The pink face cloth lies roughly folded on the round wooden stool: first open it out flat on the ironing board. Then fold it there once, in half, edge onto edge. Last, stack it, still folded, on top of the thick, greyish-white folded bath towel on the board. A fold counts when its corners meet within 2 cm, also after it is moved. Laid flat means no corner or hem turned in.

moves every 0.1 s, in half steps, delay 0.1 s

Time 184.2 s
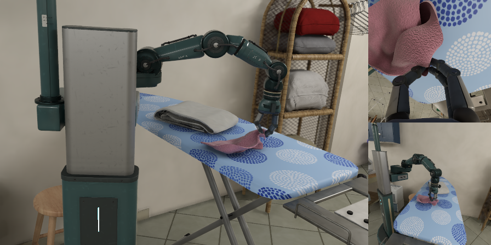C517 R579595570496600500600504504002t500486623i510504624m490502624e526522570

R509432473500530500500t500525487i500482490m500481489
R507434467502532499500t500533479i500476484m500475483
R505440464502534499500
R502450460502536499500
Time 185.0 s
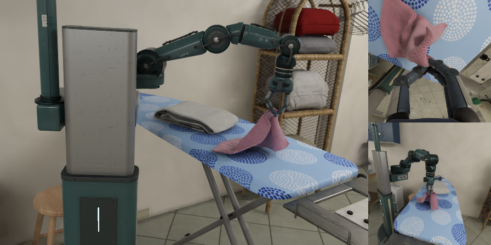C517 R581576554496600504590506458000t500489622i510501623m490501623e526518560

R477540444502532506500
R477540444502530506500
R480540445502530506500
R480542447504528505500
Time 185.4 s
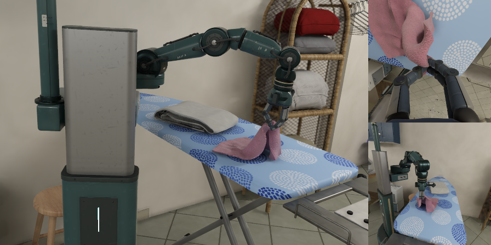C517 R576585542492599508577511437000t500489622i510501623m490501623e525520552

R482540453502522503500
R483536462500514503500
R486534465500510500500
R487536467501508502500
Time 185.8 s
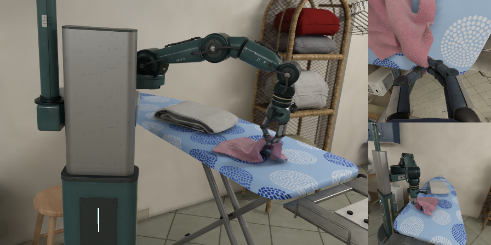C517 R573595530490599511565515425000t500489622i510501622m490501623e525525543

R488538469501506502500
R488538469500506500500e503530478
R487536470500506500500e500532480
R488536471501506502500e500528474
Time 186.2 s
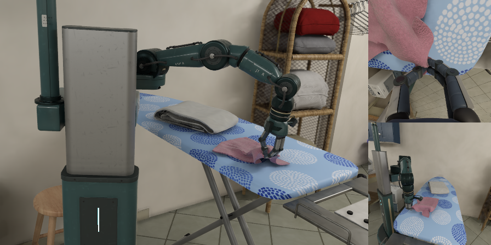C517 R570604522490599513560516422000t500489622i510501622m490501623e526531538

R489532473e503526475
R490526477500504500500
R493514488
R496504498
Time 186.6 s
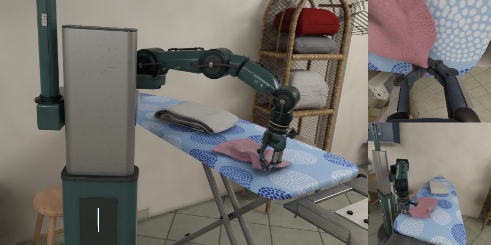C517 R568611517490599514558517420000t500489622i510501622m490501623e526535534

R497498502500500500500
hold
hold
hold
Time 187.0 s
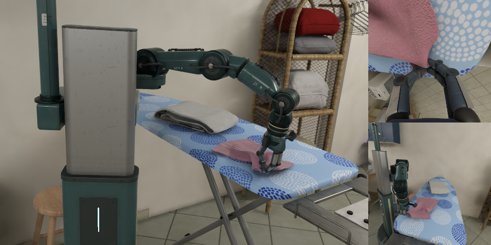C517 R568611516490598514557517420000t500489622i510501622m490501623e526535534

hold
hold
R498498504
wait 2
R497498502
hold
Rt500525484i500483489m500481487
Rt500503497i500506500m500505499
Rt500475502i500534502m500530502
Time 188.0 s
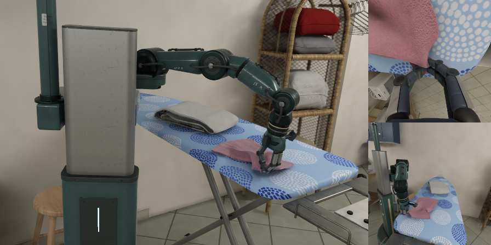C517 R568611517490598514558517420000t500489622i510501622m490501623e526535534

Rt500464501i500540502m500543501
Rt500465500i500535500m500539499
Rt500482499i500522498
Ri500511498m500510498
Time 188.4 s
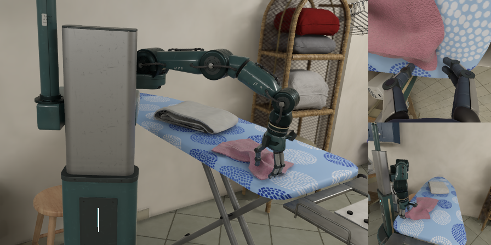C517 R568611517490598514557517420069t500456623i510539624m490540624e526535534

Ri500505499
hold
hold
hold
hold
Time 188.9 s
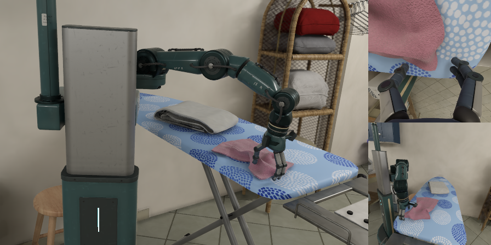C517 R568611517490598514557517420078t500453623i510546623m490546623e526535534

R498498501
R500496497
R501494494
R504492495
R505486494
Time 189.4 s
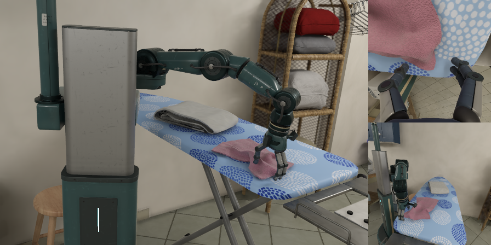C517 R569610516490599514557517420078t500453623i510546623m490546623e526535533

R507478490
R505470491499500498500
R502462493498500497500
R499452498494500495500
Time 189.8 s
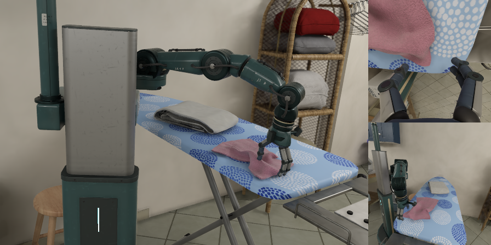C517 R571603513491599513558516420078t500453623i510546623m490546623e526533532

R498442504491500492500
R496440521493500490500
R495444546499500488500
R498448572502500486500
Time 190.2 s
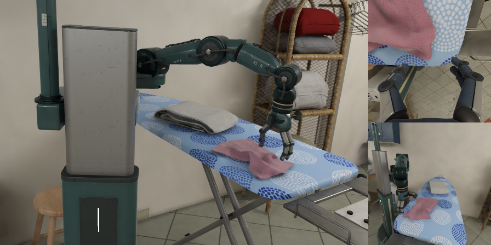C517 R571591517498600509558508419078t500453623i510546623m490546623e522522539

R499448594504502482500
R498448605507502480500
R495448608508500481500
R496450599507500482500
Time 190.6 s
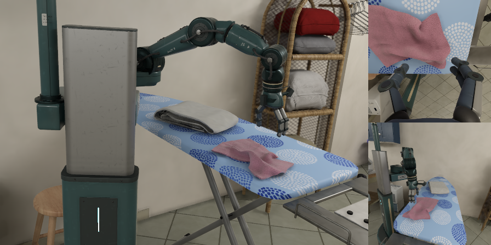C517 R572580539513598513559503419078t500453623i510546623m490546623e513510555

R498454590508500484500
R498464572506500488500
R498474552503500490500
R498484530502500493500
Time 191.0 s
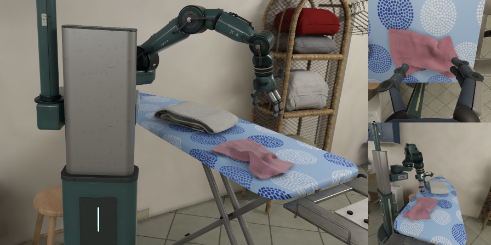C517 R572572556523596516559500419078t500453623i510546623m490546623e506504565

R499494511
hold
hold
hold
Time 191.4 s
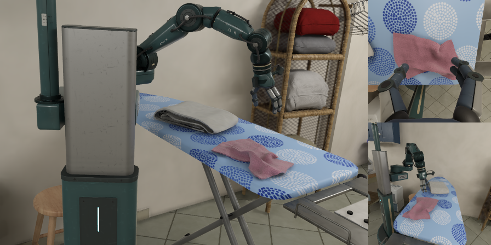C517 R572571557524596517559500419078t500453623i510546623m490546623e505503566

R496498501
R497500502t500505500i500496500m500495500
R503514500498502504500t500512500i500488500m500488500
R506532498496504508500t500504500i500499500m500499500
R512554496494506512500t500508499i500494500m500494500
